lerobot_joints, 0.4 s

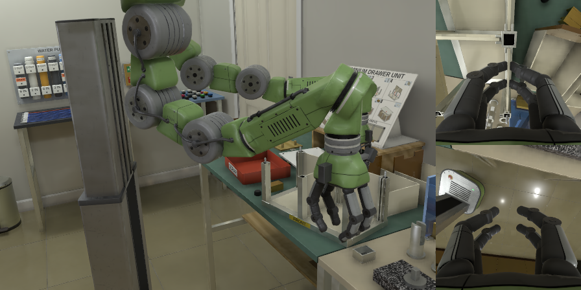R joints 38 -12 70 61 105 165 124, 406 -453 235, 0 0 -100, 54 -84 0, 29, tips 18 -23 147, 18 23 147, -18 23 147, -18 -23 146. L joints -18 31 37 25 144 113 13, 614 23 145, -1 -1 -100, 84 54 -2, 0, tips 19 7 146, 18 -7 146, -18 -7 146, -18 7 146. Torso joints 831. Base. Camera 175 -1113 621, 2 95 -30, 100 -4 -6
{"right_j1.pos": 38.2, "right_j2.pos": -12.2, "right_j3.pos": 69.5, "right_j4.pos": 61.3, "right_j5.pos": 104.8, "right_j6.pos": 165.1, "right_j7.pos": 123.9, "right_grip.pos": 23, "right_thumb_x.pos": 18.4, "right_thumb_y.pos": -22.7, "right_thumb_z.pos": 146.9, "right_index_x.pos": 18.4, "right_index_y.pos": 22.7, "right_index_z.pos": 147.2, "right_middle_x.pos": -18.4, "right_middle_y.pos": 22.7, "right_middle_z.pos": 146.7, "right_ring_x.pos": -18.4, "right_ring_y.pos": -23.1, "right_ring_z.pos": 146.3, "left_j1.pos": -17.7, "left_j2.pos": 30.9, "left_j3.pos": 36.5, "left_j4.pos": 24.8, "left_j5.pos": 143.5, "left_j6.pos": 113.2, "left_j7.pos": 13.2, "left_grip.pos": 0, "left_thumb_x.pos": 18.7, "left_thumb_y.pos": 6.7, "left_thumb_z.pos": 145.9, "left_index_x.pos": 18.4, "left_index_y.pos": -6.8, "left_index_z.pos": 146.4, "left_middle_x.pos": -18.4, "left_middle_y.pos": -6.9, "left_middle_z.pos": 145.6, "left_ring_x.pos": -18.4, "left_ring_y.pos": 6.7, "left_ring_z.pos": 145.7, "t1.pos": 831.3, "forward.pos": 0.0, "left.pos": 0.0, "turn_left.pos": 0.0}

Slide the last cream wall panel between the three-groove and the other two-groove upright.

{"right_j1.pos": 38.2, "right_j2.pos": -12.3, "right_j3.pos": 69.7, "right_j4.pos": 61.2, "right_j5.pos": 104.8, "right_j6.pos": 165.1, "right_j7.pos": 123.8, "right_grip.pos": 24, "right_thumb_x.pos": 18.4, "right_thumb_y.pos": -22.5, "right_thumb_z.pos": 146.9, "right_index_x.pos": 18.4, "right_index_y.pos": 22.8, "right_index_z.pos": 147.1, "right_middle_x.pos": -18.4, "right_middle_y.pos": 22.8, "right_middle_z.pos": 146.6, "right_ring_x.pos": -18.4, "right_ring_y.pos": -22.7, "right_ring_z.pos": 146.3, "left_j1.pos": -17.7, "left_j2.pos": 30.0, "left_j3.pos": 39.2, "left_j4.pos": 24.9, "left_j5.pos": 142.1, "left_j6.pos": 116.0, "left_j7.pos": 11.7, "left_grip.pos": 2, "left_thumb_x.pos": 18.7, "left_thumb_y.pos": 9.7, "left_thumb_z.pos": 145.4, "left_index_x.pos": 18.4, "left_index_y.pos": -9.5, "left_index_z.pos": 146.4, "left_middle_x.pos": -18.4, "left_middle_y.pos": -9.6, "left_middle_z.pos": 145.6, "left_ring_x.pos": -18.4, "left_ring_y.pos": 9.5, "left_ring_z.pos": 145.7, "t1.pos": 831.2, "forward.pos": 0.0, "left.pos": -0.1, "turn_left.pos": 0.0}
